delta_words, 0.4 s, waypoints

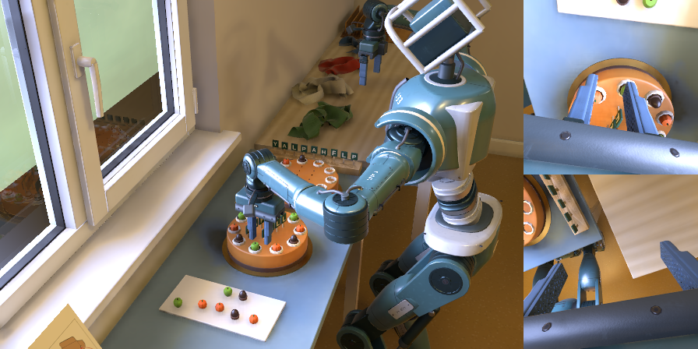R 338 766 1898, 0 100 0, 50 0 87, 110. L -13 932 1264, 0 100 1, -87 -1 49, 31. Base. Camera 1070, -1 51 86, 100 1 0

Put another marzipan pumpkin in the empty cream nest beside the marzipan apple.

R right 0 L left 12 down 12 near 123 tipaway 0
